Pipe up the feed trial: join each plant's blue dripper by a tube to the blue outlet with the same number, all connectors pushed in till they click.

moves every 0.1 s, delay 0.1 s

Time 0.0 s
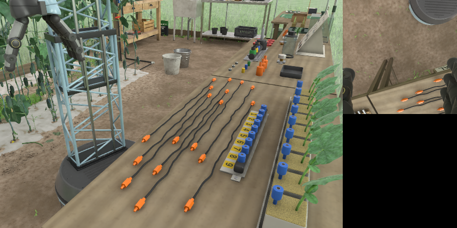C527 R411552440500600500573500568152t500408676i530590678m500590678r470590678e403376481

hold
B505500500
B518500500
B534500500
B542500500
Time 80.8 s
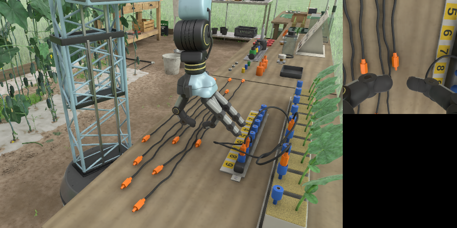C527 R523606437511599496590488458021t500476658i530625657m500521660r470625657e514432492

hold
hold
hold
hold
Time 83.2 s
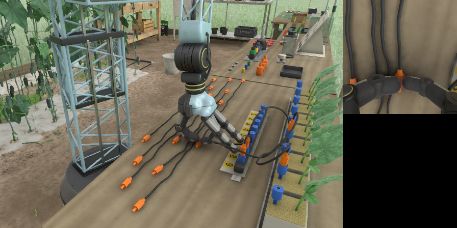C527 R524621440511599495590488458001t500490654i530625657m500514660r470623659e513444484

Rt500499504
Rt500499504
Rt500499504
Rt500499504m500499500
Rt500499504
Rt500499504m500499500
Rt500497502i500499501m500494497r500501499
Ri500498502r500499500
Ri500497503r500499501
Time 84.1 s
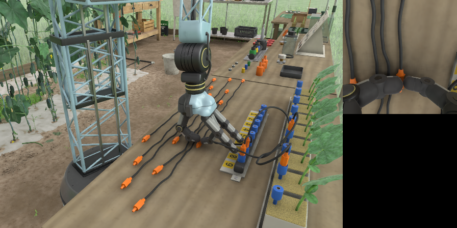C527 R524621440511599495590488458000t500492654i530624657m500515660r470622659e513444484

Rt500498503
hold
hold
R500499500t500497503m500496498
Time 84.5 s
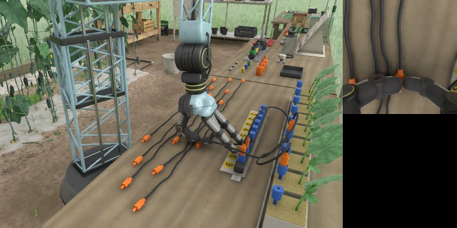C527 R524621440511599495590488458000t500491653i530622659m500514660r470621660e513444484

R500496500t500492504i500501499m500500499r500501499
R500496499t500488504i500502498m500506501r500503497
R501498499t500487503i500503497m500509501
R502502499m500507501r500505496
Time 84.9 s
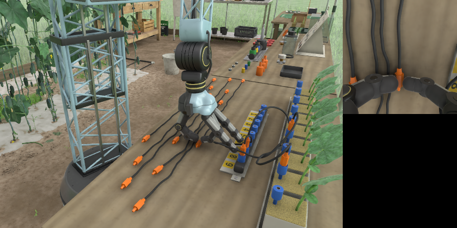C527 R524619439511599495590488458009t500483657i530623659m500516659r470621660e514443485

R501505500
R500505500t500498500r500503497
R500504500
hold
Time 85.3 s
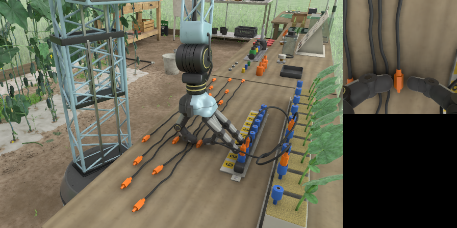C527 R524621439511599495590488458021t500477658i530625657m500521660r470625657e514445485

hold
R500501500t500502501m500498500
Rt500505500m500495500
hold
Rt500504500m500495500
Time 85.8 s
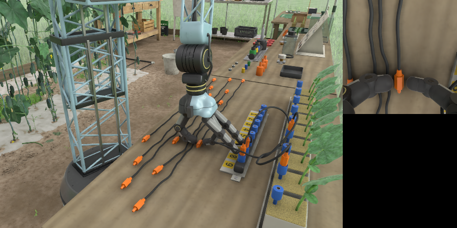C527 R524621439511599495590488458017t500478657i530625657m500519660r470625657e514445485

Rt500503501m500495500
Rt500503501m500495500
Rt500503500m500495500
Rt500499500m500499500
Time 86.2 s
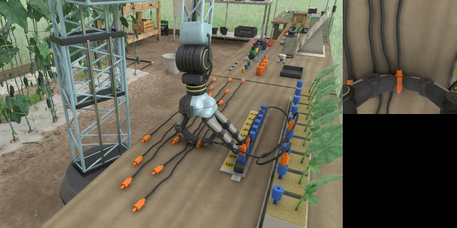C527 R524621439511599495590488458008t500482658i530625657m500514660r470625657e514445485

Rt500507496i500496503m500487493r500496503
Rt500515491i500493506m500476484r500493506
Rt500520488i500493506m500469477r500493506
Rt500520487i500492506r500492506
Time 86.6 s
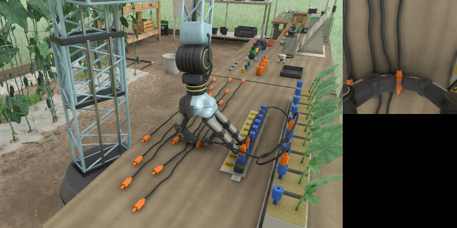C527 R525621439511599495590488458006t500483658i530623658m500512660r470623658e514445485

Rt500520487i500492506
Rt500520487i500492506m500469476r500492506
Ri500492505
Rt500520487i500492505m500468476
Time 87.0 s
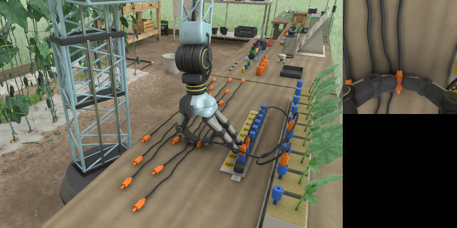C527 R525621439512599494590487458005t500484658i530613666m500512661r470622659e513444484

Ri500492505
Ri500492505
R498501501t500521486i500492504
R498500501
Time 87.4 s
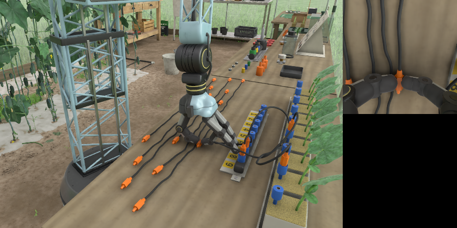C527 R525621439512599494590487458005t500484658i530603672m500512661r470622659e513444484

R499498500i500495502r500492506
R500495500i500496502m500467475r500492505
R500489500r500492505
R500484500r500492505
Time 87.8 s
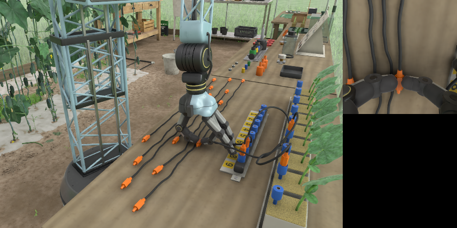C527 R524620439511599495590488458004t500484658i530597675m500512661r470611667e514444485

R500477500r500492505e501482510
R499471500r500492504e501477514
R500460500r500491504e501469520
R501450501e501463526
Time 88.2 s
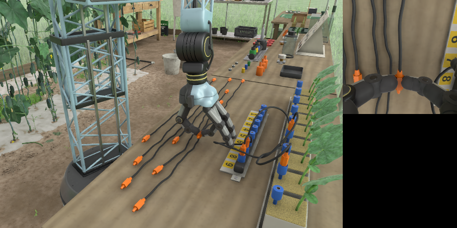C527 R524611439511599495590488458004t500484658i530595676m500512661r470601673e514437489

R503440500500502499500e497456528
R507438501501504496500
R517445503503509489500
R526459506505514484500
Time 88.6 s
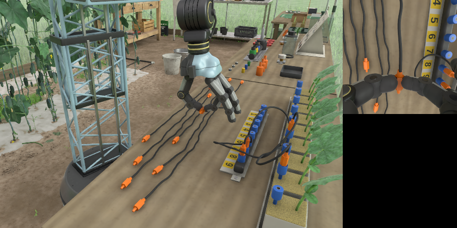C527 R526588440514599495588485456004t500484658i530595676m500512661r470595675e512419499

R529477506505516481500
R529491506505516481500
R527498505505515482500
R527499505505514482500
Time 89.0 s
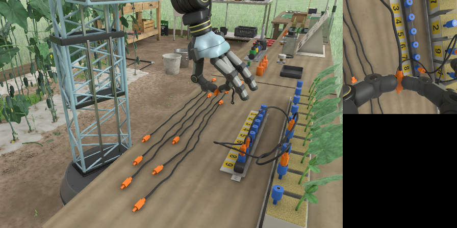C527 R537576442536593495571469437004t500484658i530595676m500512661r470595675e499408495

R528500506504515481500
R530500507504516480500
R531501507504517479500
R534501508505518478500
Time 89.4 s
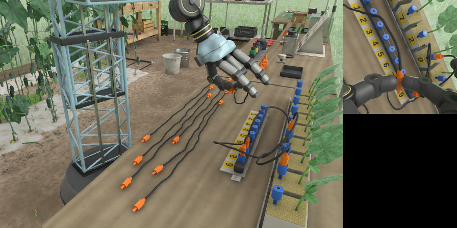C527 R550576445557581491547458422004t500484658i530595676m500512661r470595675e496411489

R535501508505519477500e516525495
R535501509505519477500
R536501509504519477500
R536500508504520477500
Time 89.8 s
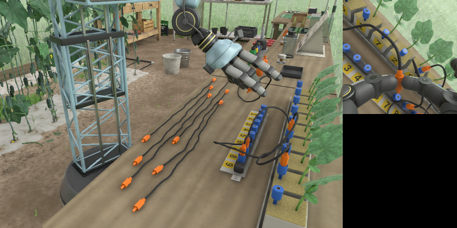C527 R564575448576562479511456411004t500484658i530595676m500512661r470595675e502420487

R536501509505520476500
R536501510505519476500
R536502510504519477500e521542498
R537502510504520477500e522544501
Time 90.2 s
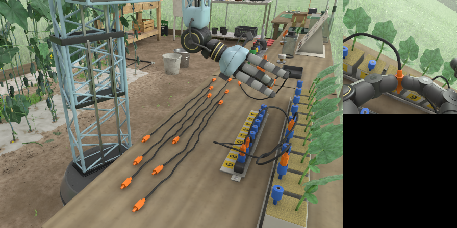C527 R580574451584538460473465410004t500484658i530595676m500512661r470595675e508433485

R538502511505520477500e521546502
R537503510505519477500
R536505509504519478500
R528516508503515483500
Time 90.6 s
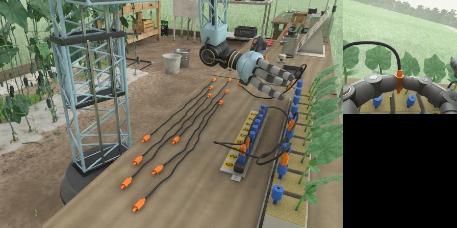C527 R595574455578516440442485420004t500484658i530595676m500512661r470595675e517450485

R517527505502510488500
R507530502
R502525501
R501514501500500499500
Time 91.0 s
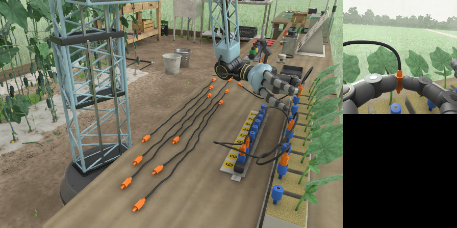C527 R603582457570505429429499430004t500484658i530595676m500512661r470595675e522470487

R500506501
hold
hold
hold
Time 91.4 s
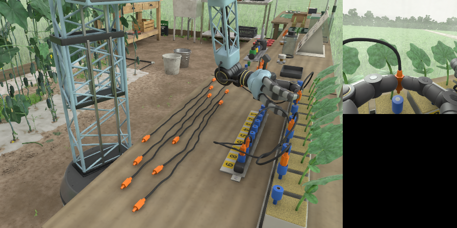C527 R604586457570504429429500430004t500484658i530595676m500512661r470595675e522474487

hold
hold
R499502500
R499504501
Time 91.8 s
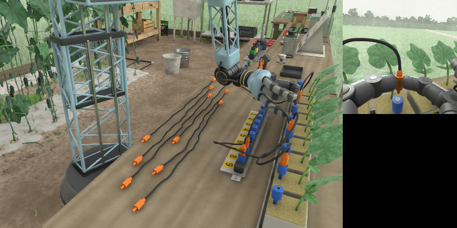C527 R604586457570504429429500430004t500484658i530595676m500512661r470595675e522474487

R499505501
R500504501
R500504501
R499506501
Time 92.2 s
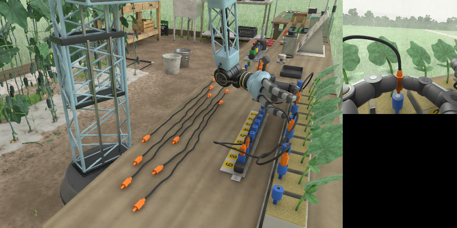C527 R604588457570504429429500430004t500484658i530595676m500512661r470595675e523476487

R499508500
R500509500
R500511500
R500514500
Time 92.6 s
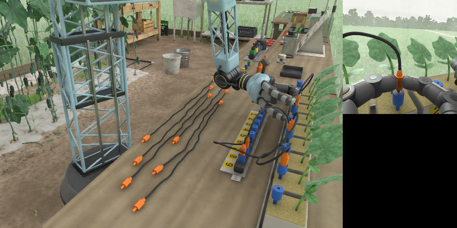C527 R603590458570504429429500430004t500484658i530595676m500512661r470595675e523478488

R499515500
R499517500501500501500
R500514499
hold
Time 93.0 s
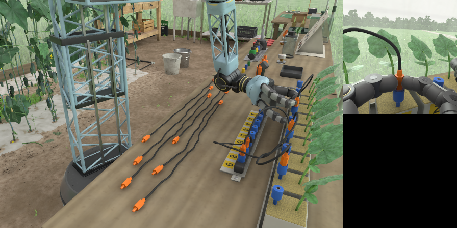C527 R603592458570503429429500430004t500484658i530595676m500512661r470595675e523481488

hold
R500507500t500511494m500481489
R500501500t500499500m500499500
R500500500m500501500
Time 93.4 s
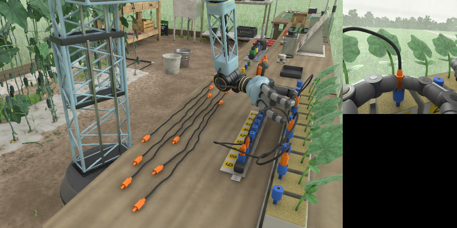C527 R603592458570504429429500430004t500484658i530595676m500512661r470595675e523481488

R500499500t500499500
Rt500499500m500501500
R499498500t500499500i500502499m500501500r500502499
R492494508t500495500i500504498m500505500r500504498
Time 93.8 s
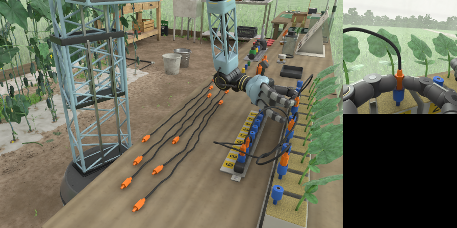C527 R603592458570505429429500430007t500483658i530595676m500514661r470595675e523480487

R482488518502500502500t500492500i500516491m500509499r500514493e501481502
R471482530507500507500t500490500i500520489m500510499r500521488
R464480538513500513500t500494500i500519488m500506499r500519488
R460479542517500516500t500498500i500513490r500513491
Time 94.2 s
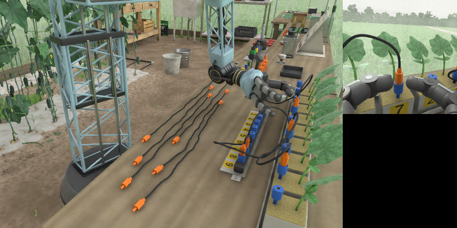C527 R597588465570510429429500430022t500476658i530609669m500521661r470608669e522471487

R459480543519501518500i500505495r500509493
R466484550521504517500i500508493
R476490559523507516500i500507494r500503497
R491498565523512513500
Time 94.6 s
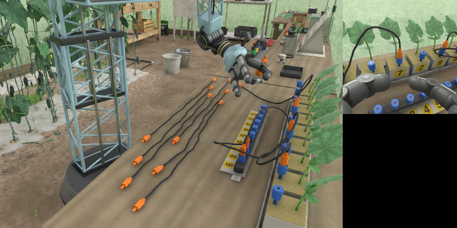C527 R580581483562544435427501431026t500474658i530618663m500524660r470623658e515446486

R504504567522515510500i500504496
R510507569521517509500
R511508569521518508500i500503497
R511508569522518508500i500503497
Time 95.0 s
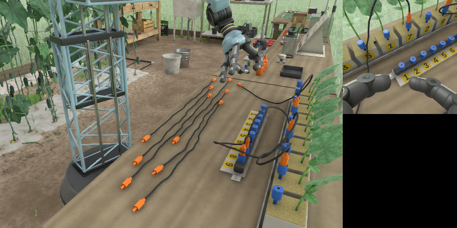C527 R579582510542570442415508448026t500474658i530622660m500524660r470624657e518439492

R512509568522518507500
R512508567521518507500
R511508567521518508500
R511509568521518508500i500503497
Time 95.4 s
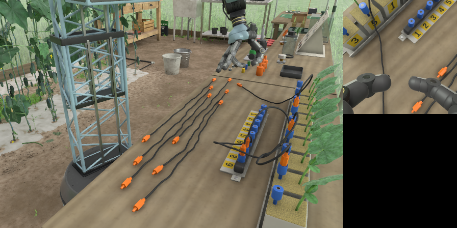C527 R583586538520588457404510475026t500474658i530621660m500524660r470624657e524444498

R511510567522518507500e512535503
R511511566522518507500e511540502
R511513564521517507500i500503497e510542502
R509521553517514505500e510542505
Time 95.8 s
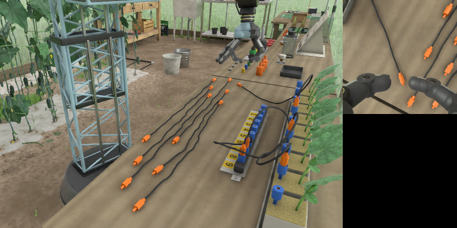C527 R586590566502598482400503503026t500474658i530620661m500524660r470624657e529457501

R506531539513510503500i500503497e509542506
R502535522508506502500i500503497e505536503
R501531509i500503497
R500520502i500503497
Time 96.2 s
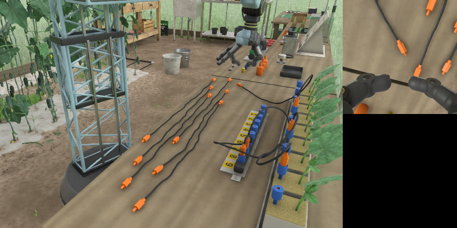C527 R589601583494600500402494518026t500474658i530618663m500524660r470624657e533473503

hold
hold
hold
R499503497500496501500i500506495
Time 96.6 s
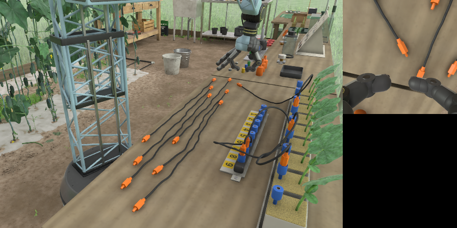C527 R589606584494600501402494519026t500474658i530616665m500524660r470624657e534477504

R497507493500491502500
R496510490500486503500
R496511489500484503500i500505496
R495512488500484503500i500505496
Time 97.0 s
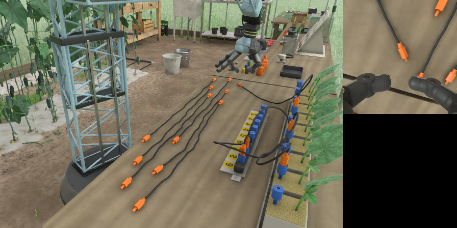C527 R588609581492600500401492507026t500474658i530618663m500524660r470624657e534479503

R495513488500484503500i500505496
R495512488500483503500i500504496
R495512488500484503500
R496513490500486503500i500503497
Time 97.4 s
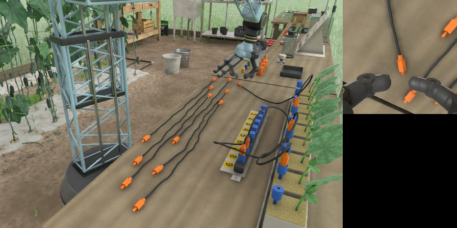C527 R586614577488599498402487483026t500474658i530623659m500524660r470624657e533483503

R497513492500489502500
R498512496500494501500i500505496
R499510498t500502500i500503497m500498500
R500508500t500505500m500495500
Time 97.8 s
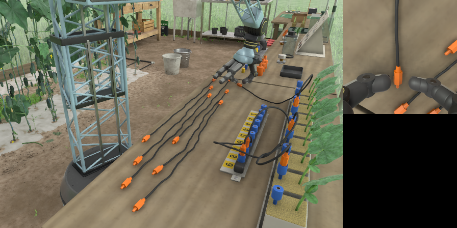C527 R585619573485599496407484467026t500474658i530623659m500524660r470624657e533486503

R500506500m500495500
Rt500504500m500495500
Rt500503500m500495500
Rt500503500m500495500
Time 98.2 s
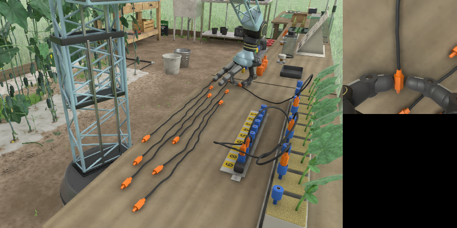C527 R585622573485599496407484468017t500478658i530625657m500519660r470624657e533488504

R500500500500499500500t500504500m500495500
Rt500504500m500495500
Rt500504499m500499499
Rt500506495i500497503m500489493r500497503
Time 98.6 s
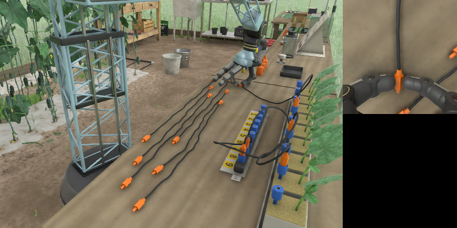C527 R585622573485599495407484467009t500482659i530625657m500514661r470624657e533488504

Rt500510492i500493506m500480487r500494505
Rt500508495i500493506m500484491r500493506
Rt500510495i500492506m500483491r500492506
Rt500510494i500492506m500483490r500492506
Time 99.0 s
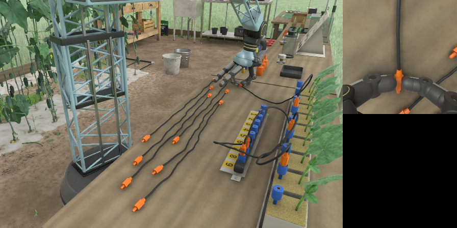C527 R585622573485599495407484467006t500483657i530619662m500512659r470619661e533488504

Rt500511493i500492506m500482489r500492506
Ri500493505r500492505
Rt500512493m500481488r500494504
R499499500m500480488r500495503
